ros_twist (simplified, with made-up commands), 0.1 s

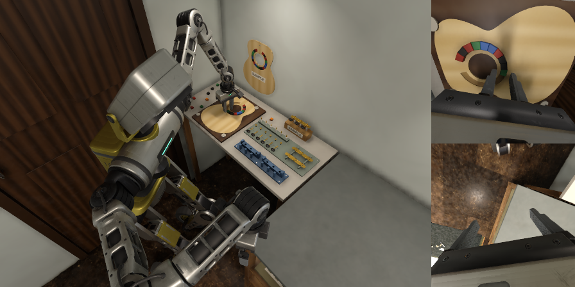R 428 -183 221, 0 0 -100, 0 100 0, 110. L 150 520 30, -1 -1 -100, -66 -75 2, 28. Base. Camera 476 -446 950, -26 60 -76, 95 31 -8

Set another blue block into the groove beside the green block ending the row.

right_twist: {linear: {x: 0.000, y: 0.000, z: 0.000}, angular: {x: 0.00, y: 0.00, z: 0.00}}
right_gripper: {position: 0.110}
left_twist: {linear: {x: -0.030, y: 0.090, z: 0.043}, angular: {x: 0.10, y: 0.01, z: -0.49}}
left_gripper: {position: 0.028}
cmd_vel: {linear: {x: 0.000, y: 0.000}, angular: {z: 0.00}}
